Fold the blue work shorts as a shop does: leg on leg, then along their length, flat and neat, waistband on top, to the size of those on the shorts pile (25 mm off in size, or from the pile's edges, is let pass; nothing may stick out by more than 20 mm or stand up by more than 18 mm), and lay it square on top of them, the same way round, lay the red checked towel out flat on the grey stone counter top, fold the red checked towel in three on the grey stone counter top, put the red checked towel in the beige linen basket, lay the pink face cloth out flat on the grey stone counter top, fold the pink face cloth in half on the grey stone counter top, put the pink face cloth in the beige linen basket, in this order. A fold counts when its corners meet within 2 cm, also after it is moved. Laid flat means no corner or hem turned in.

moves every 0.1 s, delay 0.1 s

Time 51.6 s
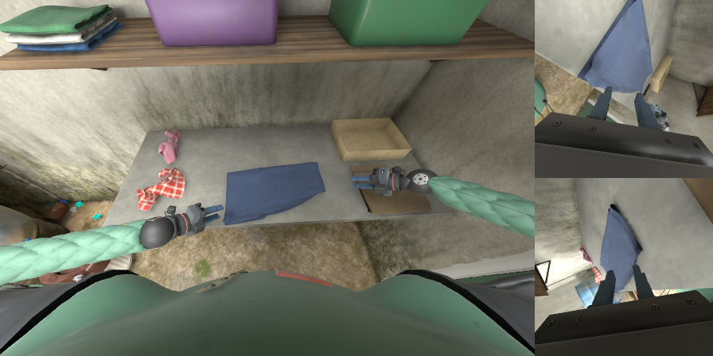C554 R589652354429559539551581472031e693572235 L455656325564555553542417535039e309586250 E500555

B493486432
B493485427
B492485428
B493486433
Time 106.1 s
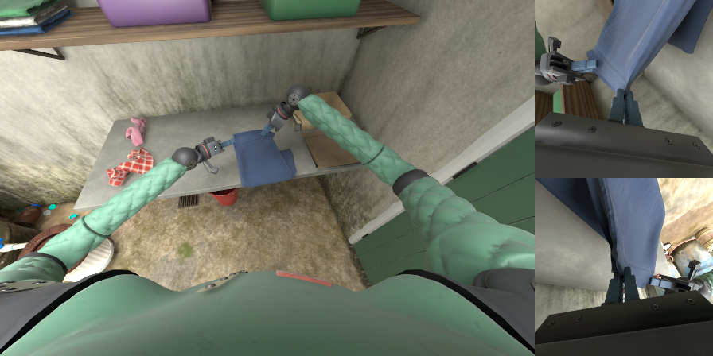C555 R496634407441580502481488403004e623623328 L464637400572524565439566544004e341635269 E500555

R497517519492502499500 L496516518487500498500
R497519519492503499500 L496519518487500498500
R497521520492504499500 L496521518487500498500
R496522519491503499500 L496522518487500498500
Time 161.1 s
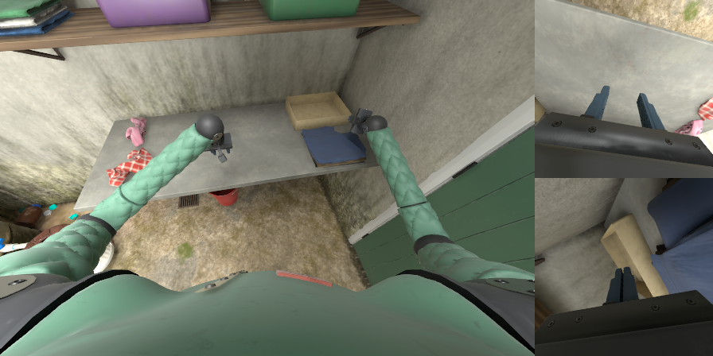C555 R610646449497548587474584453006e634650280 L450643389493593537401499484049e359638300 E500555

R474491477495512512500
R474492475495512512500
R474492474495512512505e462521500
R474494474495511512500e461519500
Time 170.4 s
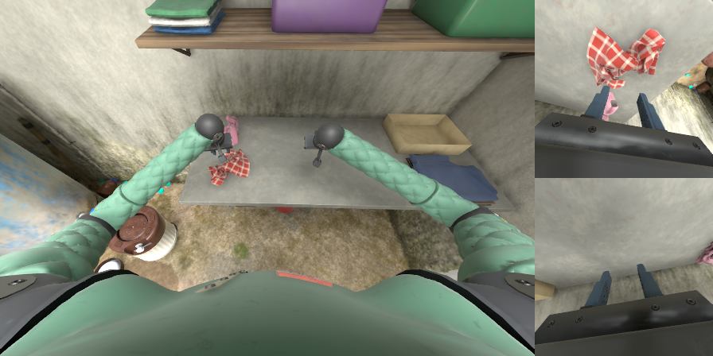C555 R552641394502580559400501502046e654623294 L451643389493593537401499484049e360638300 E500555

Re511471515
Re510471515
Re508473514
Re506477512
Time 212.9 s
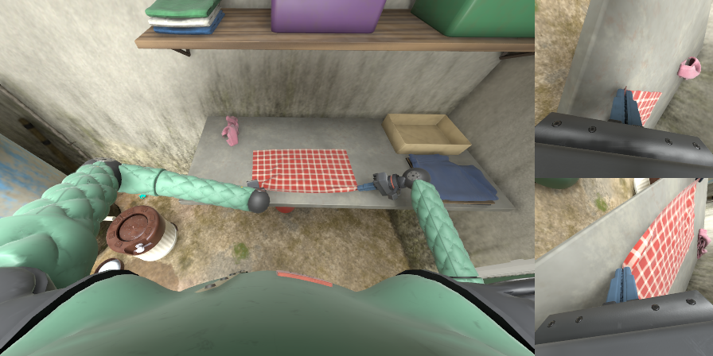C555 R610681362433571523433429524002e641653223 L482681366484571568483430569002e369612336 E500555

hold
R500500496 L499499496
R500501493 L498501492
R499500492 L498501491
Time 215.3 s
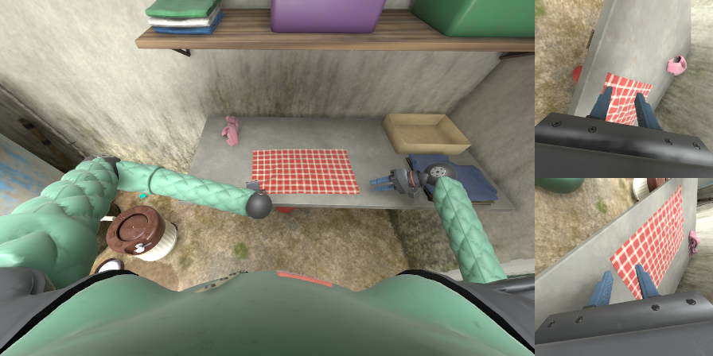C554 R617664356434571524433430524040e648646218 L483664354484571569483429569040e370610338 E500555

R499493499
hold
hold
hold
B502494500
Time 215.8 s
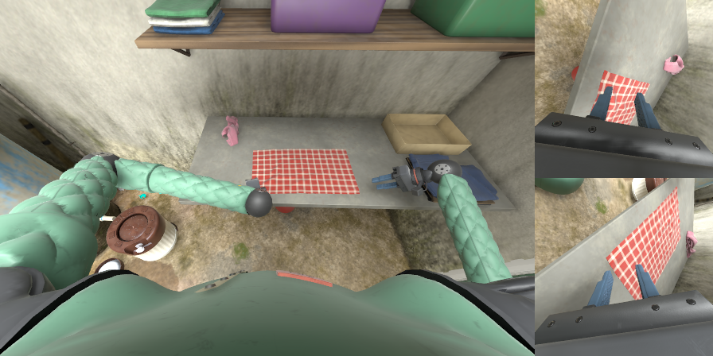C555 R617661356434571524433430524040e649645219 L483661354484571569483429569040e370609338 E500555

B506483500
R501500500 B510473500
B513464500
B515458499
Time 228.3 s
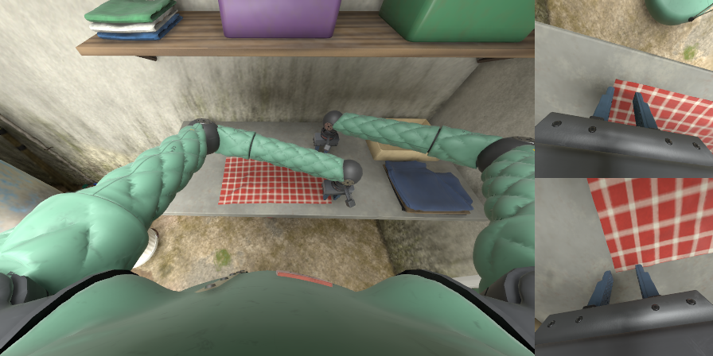C555 R571675413500600507400500502040e655584322 L569675346500600508400500502034e446598362 E500555

R499517502498500500500 L499517500497500499500
R499513500499500500492 L499514499
R499508499500500499488 L499509498500500500496e504504498
R499504499 L499504499
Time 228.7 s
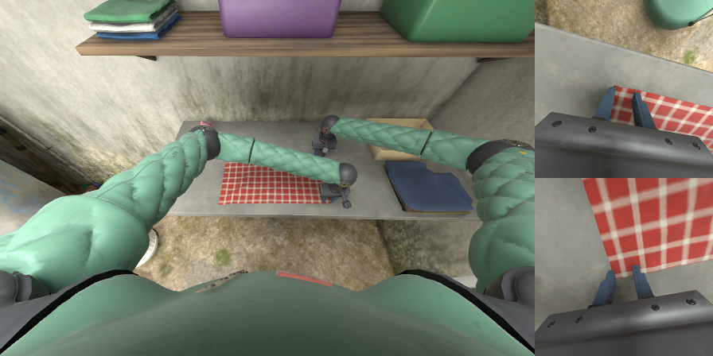C555 R572683414500600504400500502025e652587322 L569683346501600503400501502026e446603360 E500555

R499501499500500500496 L499501500500500500494
R498500499 L498500500
R497499499500500500495 L497500499500500500496
R496499499 L496500499
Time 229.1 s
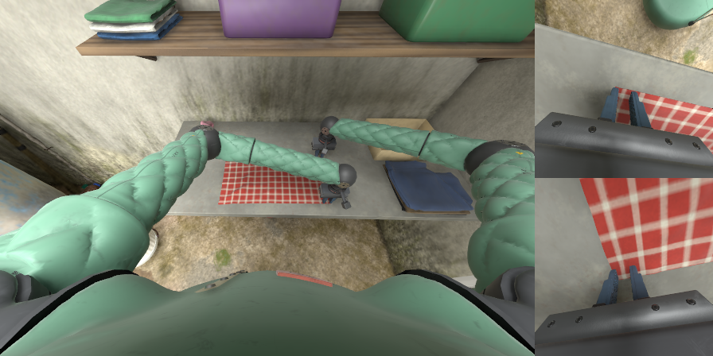C555 R571684415500600504400500502017e652588323 L569684347500600503400500502017e446602360 E500555

R497499499500500500495 L497500500500500500495
R497499499 L496500500
R496499499500500500497 L496500499501500500497
R496499499 L496500499
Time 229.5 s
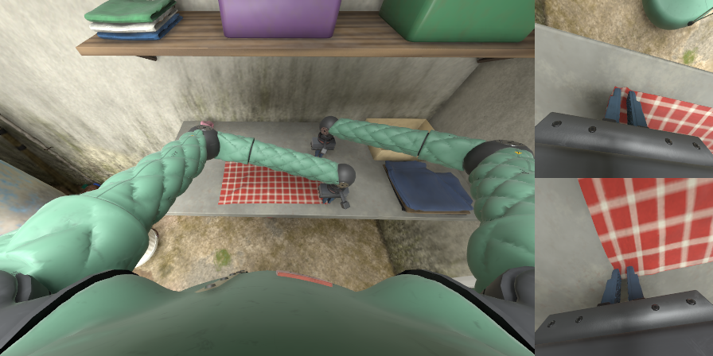C555 R570684415500600504400500502009e651588324 L568684347500600503400500502010e445603360 E500555

R497499499500500500497 L496500499500500500497
R497499499 L496500499
R496499499 L496500499500500500495
Re494501505
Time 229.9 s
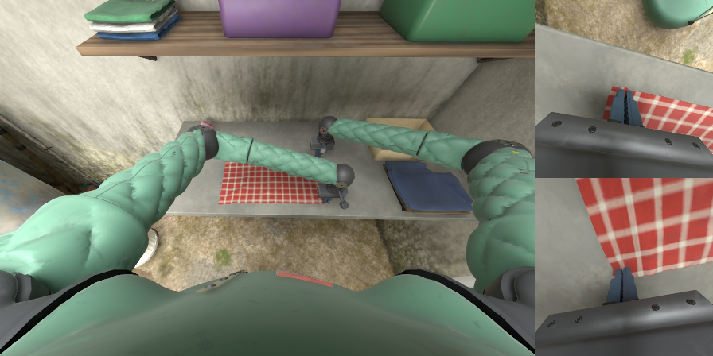C555 R569684415500600503400500502001e651588324 L567684347501600504400500502000e444603360 E500555

R497499499 L496500499
R497499499
R497499498 L497500499
hold
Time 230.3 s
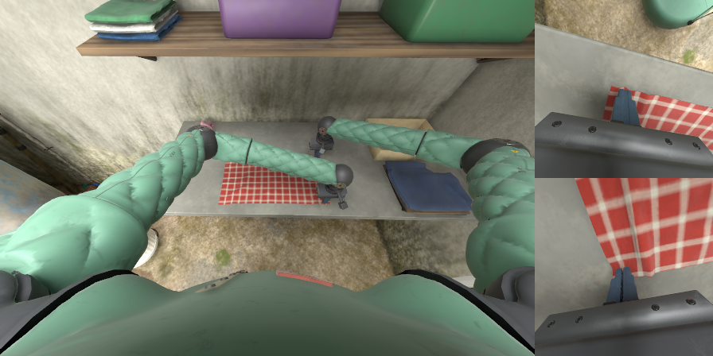C555 R568684415500600503400500502001e650588325 L566684347501600504400501502000e443603360 E500555

hold
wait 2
L498497499500500500512
L498495499500500500530
L497494500
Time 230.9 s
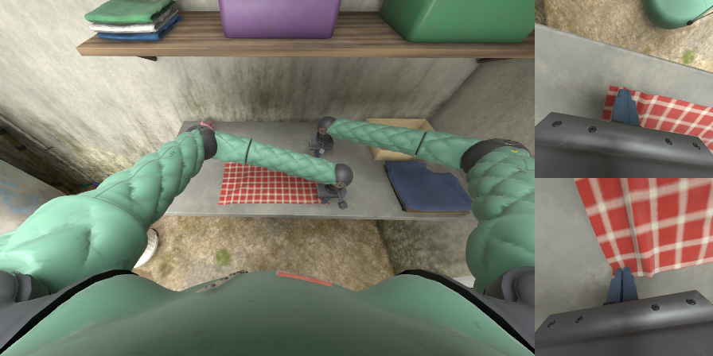C555 R568684414500600503400500502001e650588325 L566684347501600504400501502000e443603360 E500555

L496495501500500500532
hold
L498499499
L499501499
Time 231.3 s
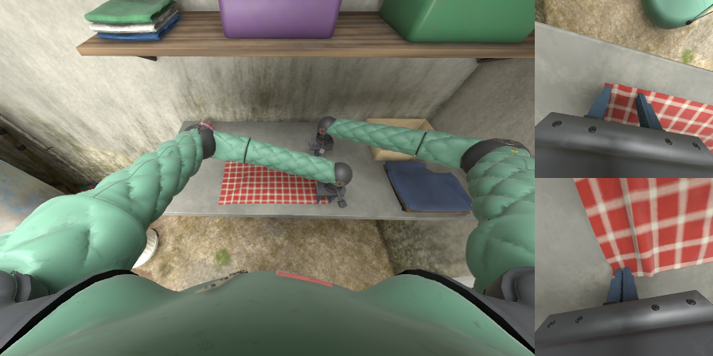C555 R568684414500600503400500502001e650588325 L565683347501600503400501502044e442602361 E500555

L499502499
L499502499
L499502499500500500495
L499501499
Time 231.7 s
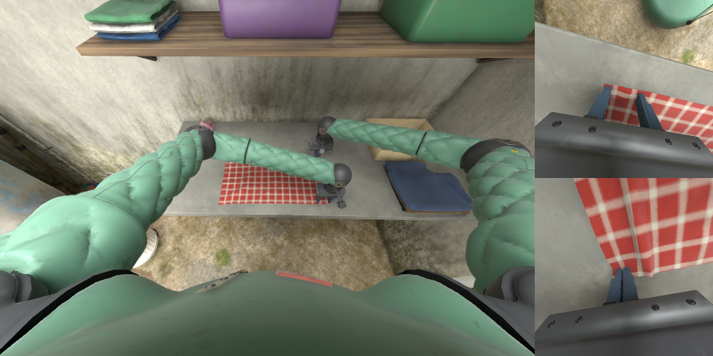C555 R568684414500600503400500502001e650588325 L565684347501600503400501502044e442603360 E500555

L499501499501500500490
L498501499
L498501499500500500494
L497501499
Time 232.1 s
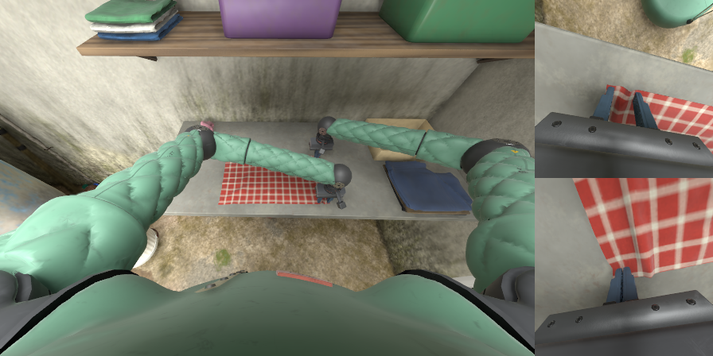C555 R568684414500600503400500502001e650588325 L565684347500600504400500502029e442603360 E500555

L497501499500500499495
L497501499
L497501499500500500494
L497501499
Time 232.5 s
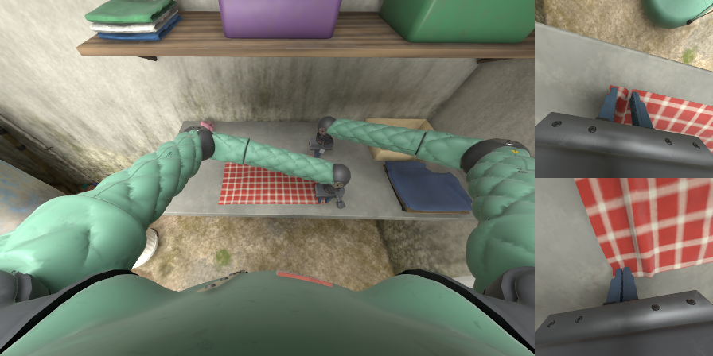C555 R568684414500600503400500502001e650588325 L564684347501600504400501502024e441603360 E500555

L497501499500500500495
hold
L497501499500500500496
L496501499
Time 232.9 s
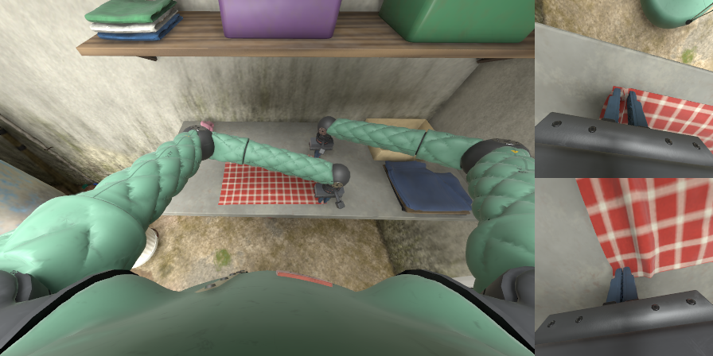C555 R568684414500600503400500502001e650588325 L563684347501600503400501502014e441603360 E500555

L496501499500500500497
L496501499
L497501499501500500495
L496501499
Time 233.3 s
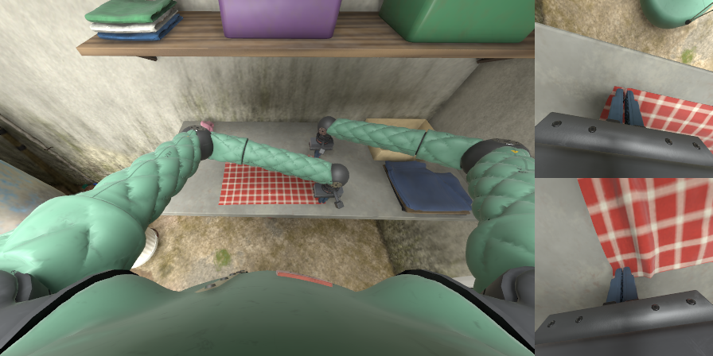C555 R568684414500600503400500502001e650588325 L563684347501600503400501502005e440603360 E500555

L497501499500500500500
L497501499
L497501499
L497501499
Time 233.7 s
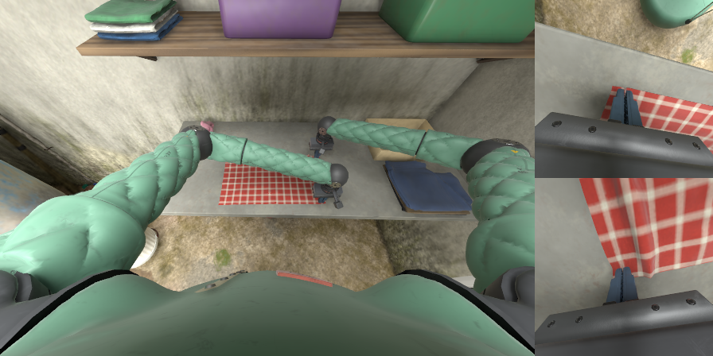C555 R568684414500600503400500502001e650588325 L562684347501600504400501502003e439603360 E500555

hold
hold
R498494499501500499500 L497497499502500500500e501496502
R496487499502500498500 L495491499504500499500
R492480499503500497495 L492484499505500498500
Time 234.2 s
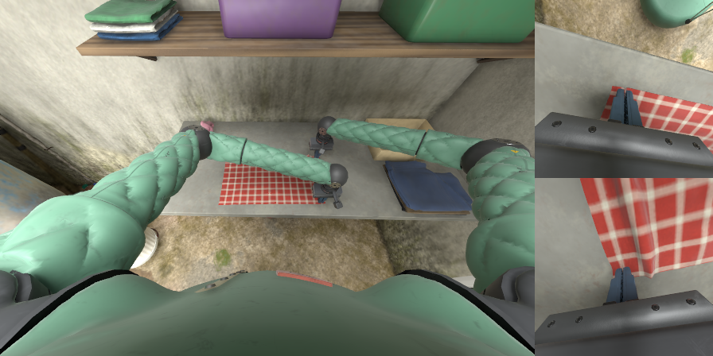C555 R568684414500600504400500502001e650588325 L561684347501600505400501502003e439602361 E500555

R488476499503500496500 L489481498504500497500
R485475499502500496500 L487480499503500496500
R483477499500500496500 L486481499501501496500
R482478499500500496500e485493516 L485483499500501497500e480492502
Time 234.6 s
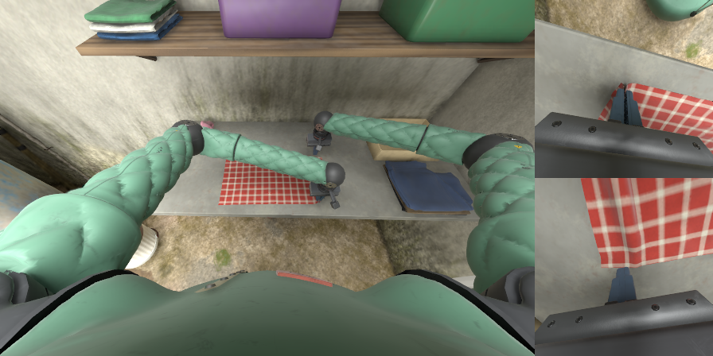C555 R565676414505600507400505502000e649585327 L558678347504599510400504502003e432598362 E500555

R480480499500500496500 L484484499500500497500e480491502
R480481499500500497500 L483485499500500497500
R479481499500500497500 L483485499500500496500
R478481499500501496500 L482485499500500496500
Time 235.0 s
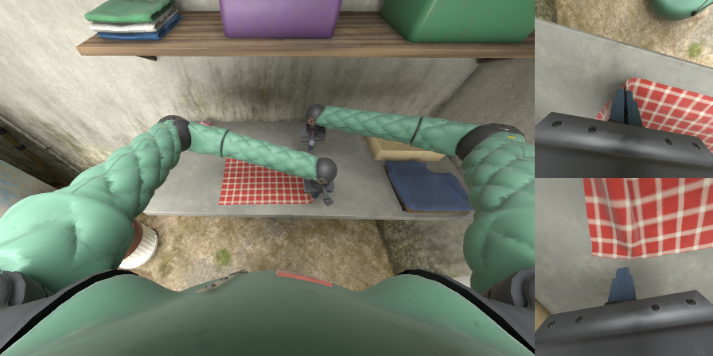C555 R557668414510599507401510502000e645581332 L552671347510599511400509503003e423595363 E500555

R477483499500501495500 L481486499500500496500
R478484499500500495500 L481487499500500495500
R477484499500500495500e476495519 L480487499500500494500
R477485499500500494500 L480488499500501494500
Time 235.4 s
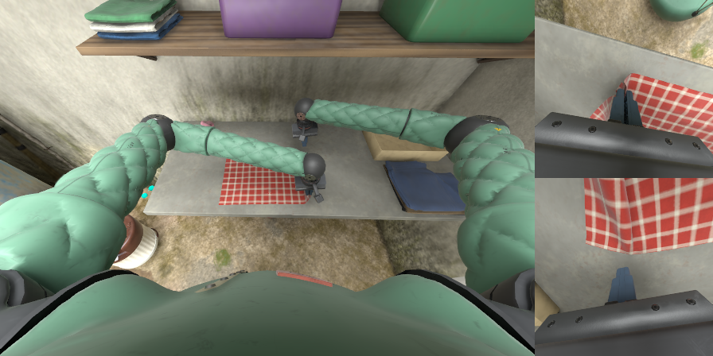C555 R548660415516598507401516503000e638580339 L544665347516598510401515503003e411593361 E500555

R477486499500500494500 L480489499500501495500e470494494
R476489498500500494500 L479491499500500495500
R477491499500500495500 L480492499499500495500
R485494499500500497500 L487496499499500496500
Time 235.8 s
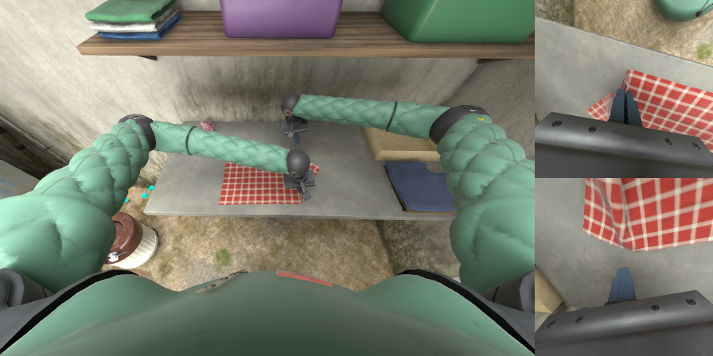C555 R537654415526596507403526503000e629577346 L535660347525596510403525504003e398591359 E500555

R495497499 L496498499
hold
hold
hold
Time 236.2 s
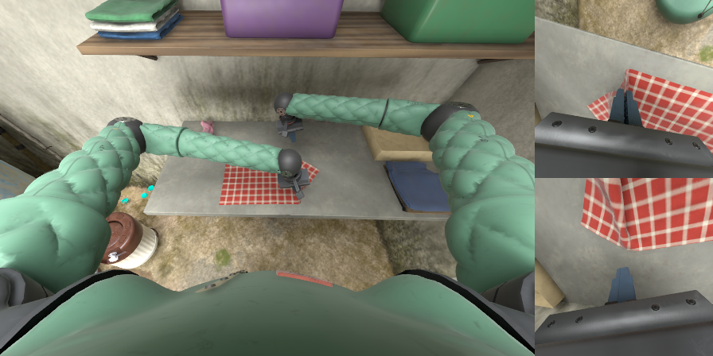C555 R534653415529596507404528503000e626577348 L532659347528595509404528504003e393592357 E500555

hold
L499499499501500500500
R500499498500501500510
R506501494501504501507
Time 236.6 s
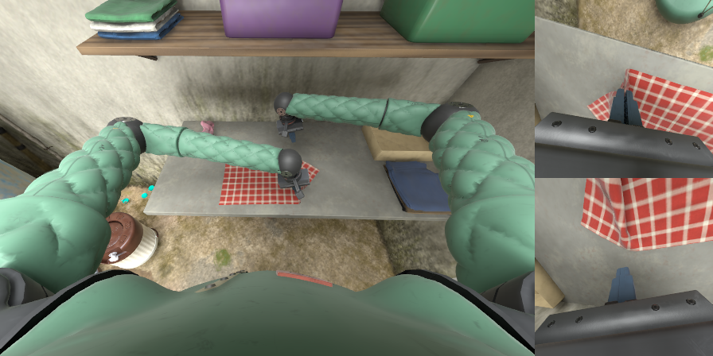C555 R534653415528596507404528503000e626577348 L532659348528595510404528504003e393592357 E500555

R515504489501507503513
R524508484502511506500e523509483
R529511481502514507517e529509478
R529512480502514507500
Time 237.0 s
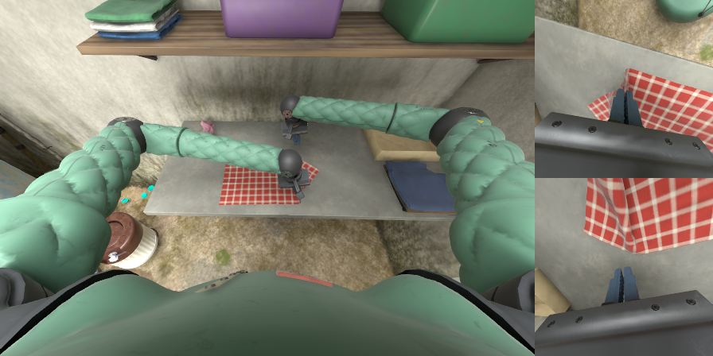C555 R540655411524597506404523513009e634579343 L532659347528595510404528504003e394592357 E500555

R526512481502514508509
R522511483502515508500
R521512484502515507507
R517513485502514507500
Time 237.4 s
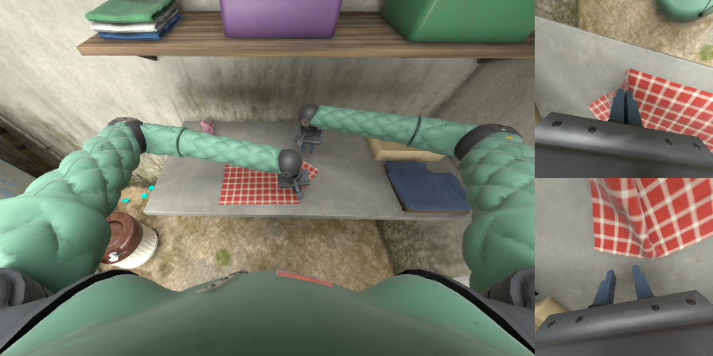C555 R552661403514599505407512535030e647583331 L532659348528595510404528504003e393592357 E500555

R517516484501514507505
R518520483501514506500e516509479
R518524481500514506500e514509480
R512522485499511505500
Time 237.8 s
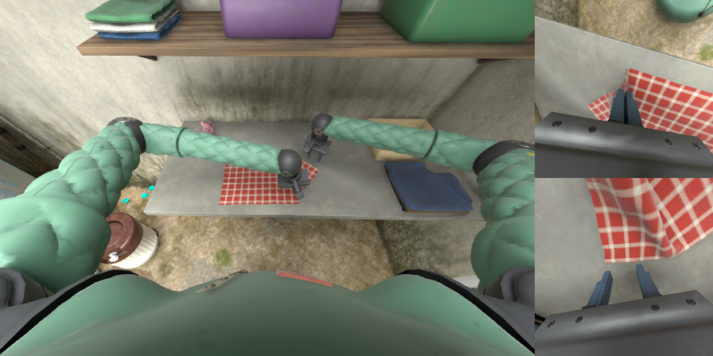C555 R559667397506600505415503552042e656586320 L532659348528595510404528504003e393592357 E500555

R506515491499508503500
R501507496500504501500
R499501499500501500503
R499499499500500500500
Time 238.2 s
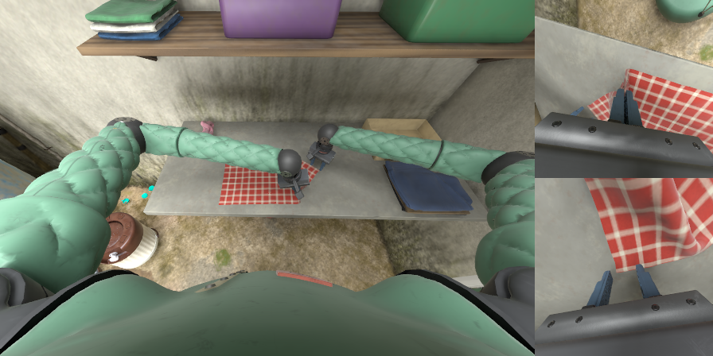C555 R563676392500600504424498565042e659589315 L532659348528595510404528504003e392592357 E500555

hold
hold
hold
hold
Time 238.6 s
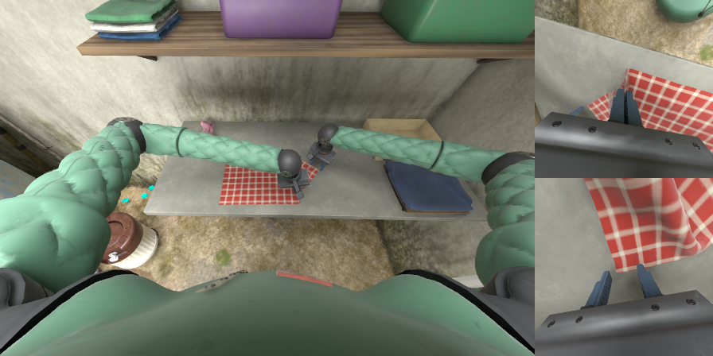C555 R563677392500600504424498565045e659589314 L532659348528595510404528504003e393592357 E500555

R499499499
R498506500
R497513500
R497514499
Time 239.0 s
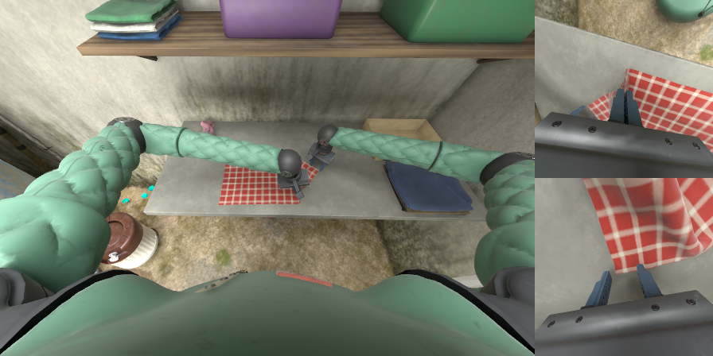C555 R563679392500600504424498565045e659590315 L532659348528595510404528504003e392592357 E500555

R498511499
R499508499
R499505499500500500494
R499502499
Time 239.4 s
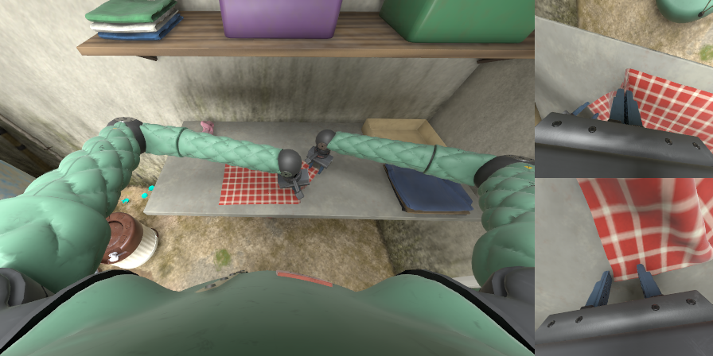C555 R563684392500600504424498565045e658593315 L532659348528595510404528504003e392592357 E500555

R498500500500500500495
R498500500
R498500500500500500495
R498500500
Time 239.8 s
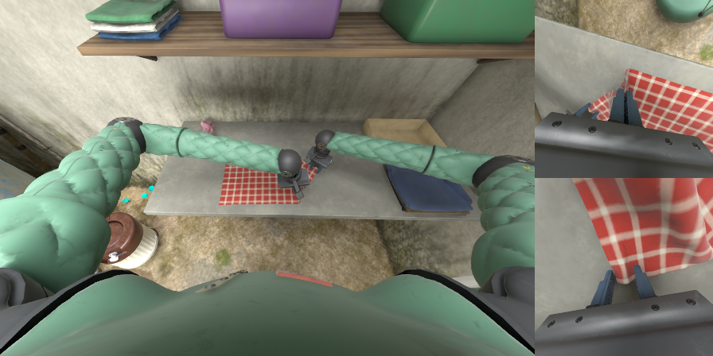C555 R562684393500600504424498565034e657593315 L532659348528595510404528504003e392592357 E500555

R498500500500500500495
R497500500
R497500500500500499496
hold
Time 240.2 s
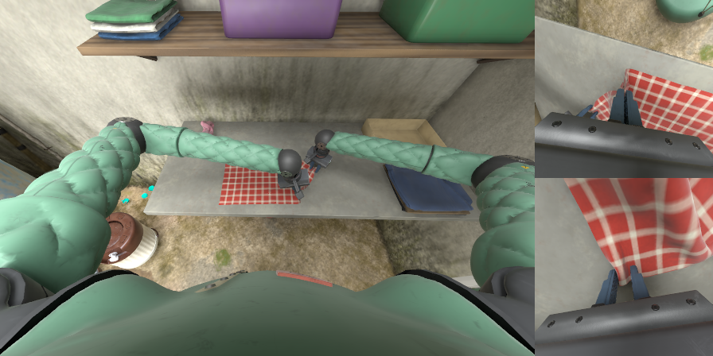C555 R562684393500600504424497565019e657594315 L532659348528595510404528504003e392592357 E500555

R498500500500500500495
R498500500
R498500500500500500497
R497500500
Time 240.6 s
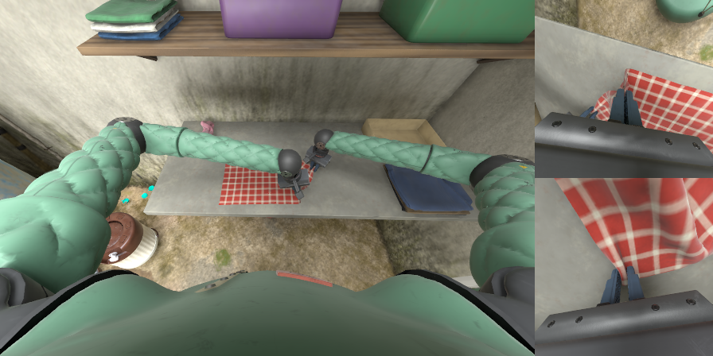C555 R561684394500600504424497565011e656594316 L532659348528595510404528504003e393592357 E500555

R497500500500500499496
R498500501
R498500501500500500495
R497500500500500500495
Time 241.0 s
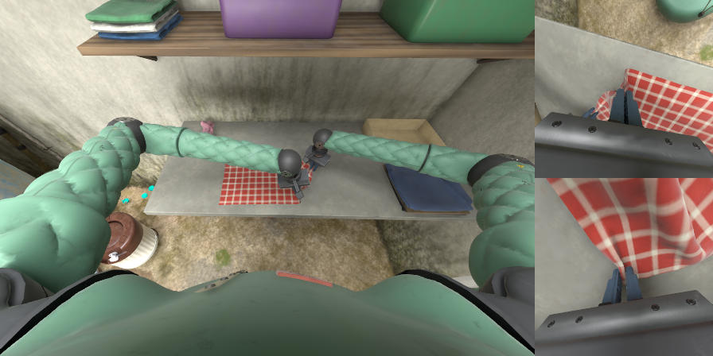C555 R560684394500600503424498564010e655594317 L532659348528595510404528504003e392592357 E500555

R498500500
R498500500
R498500500
R498500500
hold
